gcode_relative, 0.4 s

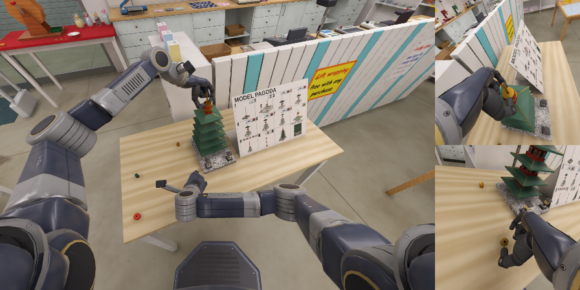R 387 128 28, 13 31 -94, 93 -37 0, 31, tips 16 15 107, 16 78 108, 6 43 74, -10 40 66, -21 39 60. L 623 49 279, -21 -29 -93, -81 59 0, 14, tips 18 -26 107, 18 -65 109, 6 -45 62, -10 -43 56, -22 -41 51. Base. Camera 110 2 679, 61 1 -79, 1 -100 0

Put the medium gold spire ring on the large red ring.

T1 G91 G1 X0.0 Y0.0 Z0.0 A0.0 B0.0 C0.0 S31.0
T2 G91 G1 X-0.2 Y-0.1 Z-1.1 A0.0 B0.0 C0.0 S12.7
T2 M100 (thumb) -1.4 8.2 3.3
T2 M100 (index) -1.8 -10.9 5.0
